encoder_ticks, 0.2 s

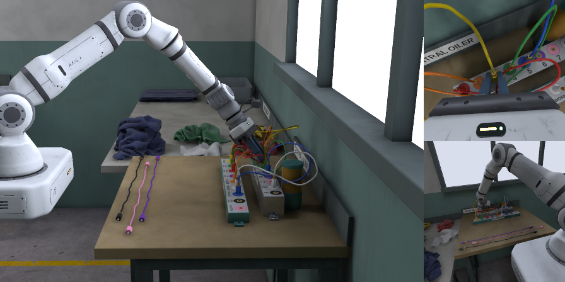R joints -26 51 85 -61 30 98, 740 226 944, 57 -21 -79, -35 -94 -1, 13. Torso joints 570. Camera 532 -1305 1420, 3 96 -27, 100 -3 0
1749,2632,3014,1354,2393,3158,13,570

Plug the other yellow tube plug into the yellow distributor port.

1755,2666,2992,1398,2383,3119,0,568
